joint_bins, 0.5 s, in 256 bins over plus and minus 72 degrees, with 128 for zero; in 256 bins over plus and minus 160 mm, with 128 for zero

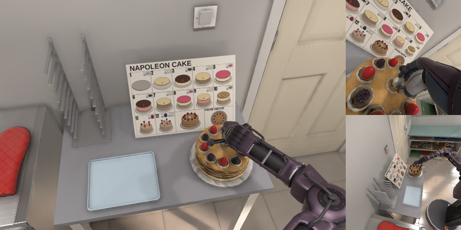R joints 97 54 -106 95 56 -52 60, 601 -249 939, 9 -1 -100, 99 -7 9, 17, tips 13 25 104, 20 54 105, 5 54 105, -9 34 51, -18 34 46. Torso joints 631. Base. Camera 43 -89 1721, 65 3 -76, 3 -100 -1

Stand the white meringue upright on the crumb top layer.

126 127 124 126 126 132 131 5 128 127 129 128 128 128 128 128 128 128 128 128 128 128 128 128 128 128 128
